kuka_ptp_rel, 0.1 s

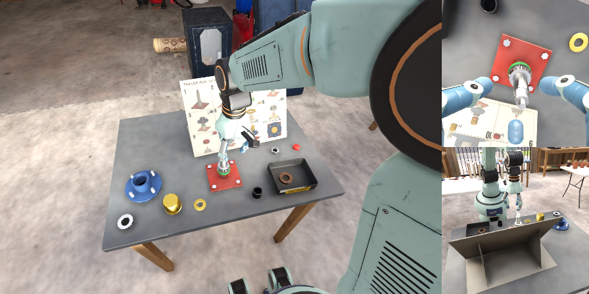R joints -11 7 108 -2 55 -67, 412 76 184, 1 0 -100, 19 98 0, 55, tips 0 -35 147, 31 19 146, -31 18 146. Torso joints 228. Base. Camera 50 193 650, 62 -15 -77, -23 -97 0

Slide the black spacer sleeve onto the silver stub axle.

PTP_REL {A1 1.86, A2 -2.51, A3 4.10, A4 0.37, A5 -1.78, A6 0.28}
GRIP(48.4)
SET_thumb({thumb_x 0.0, thumb_y 1.9, thumb_z -0.5})
SET_index({index_x -1.4, index_y -1.0, index_z -0.5})
SET_middle({middle_x 1.4, middle_y -1.0, middle_z -0.5})
